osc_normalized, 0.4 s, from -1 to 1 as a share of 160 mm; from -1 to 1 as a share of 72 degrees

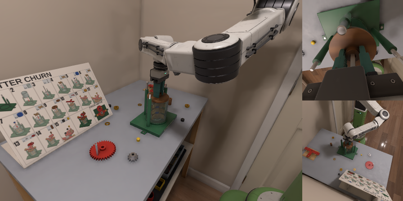R 671 130 164, 0 0 -100, 2 -100 0, 31. Base. Camera 359 724 472, 45 -76 -46, -84 -53 6

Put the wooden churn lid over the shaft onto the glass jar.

[0.003, 0.001, -0.016, 0.000, 0.000, 0.000, 0.99, 0.000, 0.000, 0.000]
